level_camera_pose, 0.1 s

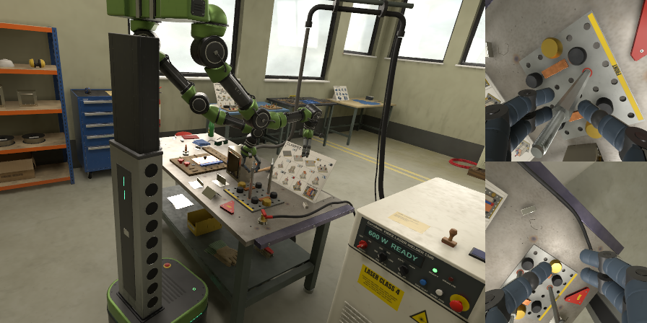R 397 524 1546, -4 96 -28, -14 -29 -95, 30, tips 0 -24 145, 12 23 146, -12 23 147. L 123 662 1589, 30 95 1, -95 30 -1, 26, tips 0 22 145, 12 -21 147, -12 -21 146. Base. Camera 1617, 4 36 93, 100 -10 0
R599631637496596472486471405030t500500500i500500500m500500500 L531665647530595501405530499026t500500500i500500500m500500500 B500500500

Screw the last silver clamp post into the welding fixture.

R599631636496596472486471405030 L531665647524595518424530443026t500499499m500499500
